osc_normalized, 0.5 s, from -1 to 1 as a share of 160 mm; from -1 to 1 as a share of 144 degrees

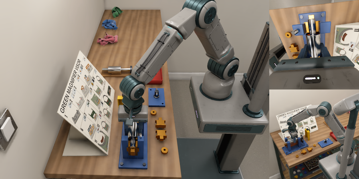R 473 321 967, 0 0 -100, 100 1 0, 43. Base. Camera 431 913 1684, 4 -76 -65, -100 -4 -2

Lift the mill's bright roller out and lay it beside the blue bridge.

[0.001, -0.001, 0.377, 0.000, 0.000, 0.000, 0.39, 0.000, 0.000, 0.000]
